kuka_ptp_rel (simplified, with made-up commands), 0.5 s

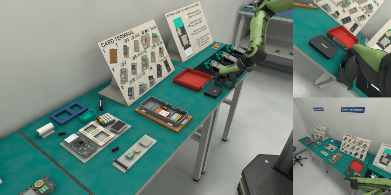R joints -50 58 123 -76 116, 215 -441 819, 0 0 -100, 32 -95 0, 17, tips 16 25 106, 17 70 107, 6 44 74, -9 40 66. Torso joints 758. Base. Camera 1162 62 1443, -53 -62 -57, -76 65 0

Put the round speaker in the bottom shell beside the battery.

PTP_REL {A1 -0.35, A2 0.87, A3 0.23, A4 -0.05, A5 0.83}
GRIP(17.2)
SET_torso({t1 -5.6})
